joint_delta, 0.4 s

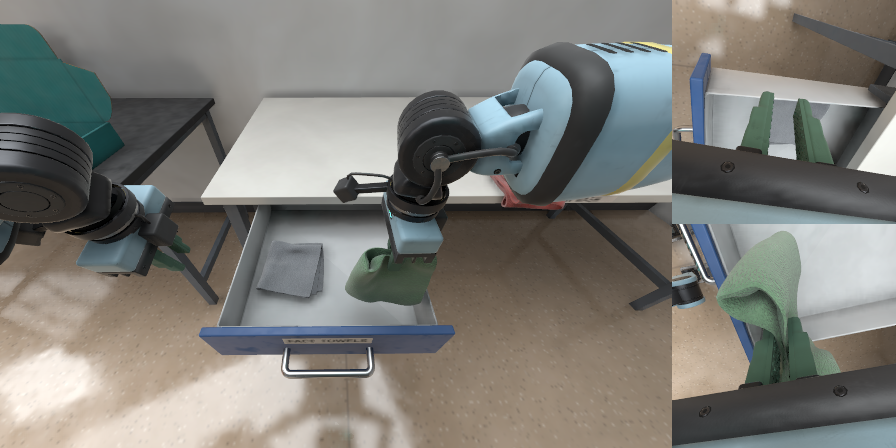R joints 148 29 -105 114 -74 79 -11, 454 -94 873, 3 0 -100, 100 2 3, 9. L joints 122 62 -76 130 83 -94 -23, 460 263 872, 26 0 -97, 97 1 26, 20. Torso joints 282. Base. Head 0 46. Camera 232 0 1183, 70 0 -72, 0 -100 0

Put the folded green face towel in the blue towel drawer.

R484493472512476468515495 L501500500500501499500500 B500500500 E500500
